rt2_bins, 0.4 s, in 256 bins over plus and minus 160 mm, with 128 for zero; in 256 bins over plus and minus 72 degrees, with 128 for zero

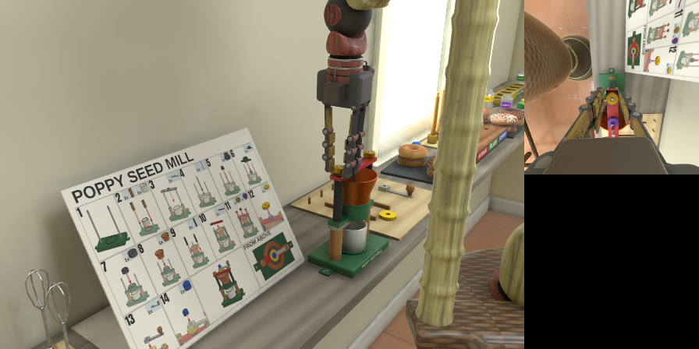R 326 289 231, 0 0 -100, 57 82 0, 32. Base. Camera -594 388 564, 93 5 -36, 5 -100 -1

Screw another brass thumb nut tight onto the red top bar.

0 129 128 128 128 128 213 192 128 128 128
